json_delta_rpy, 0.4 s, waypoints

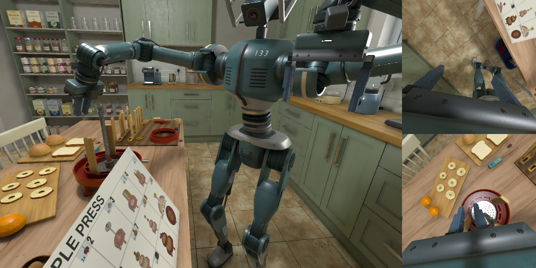R 585 -371 311, 17 -42 -89, -93 -37 -1, 22. L 329 307 420, 0 0 -100, 0 -100 0, 110. Base. Camera 774 411 490, -67 -65 -35, -70 72 2

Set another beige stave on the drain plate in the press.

{"right": {"position": {"x": -52.8, "y": -138.8, "z": -21.3}, "rotation": {"roll": -0.2, "pitch": 0.0, "yaw": -21.9}}, "left": {"position": {"x": 0.0, "y": -0.2, "z": 0.0}}, "base": {"forward": -0.1, "left": -0.1, "turn_left": 0.0}}
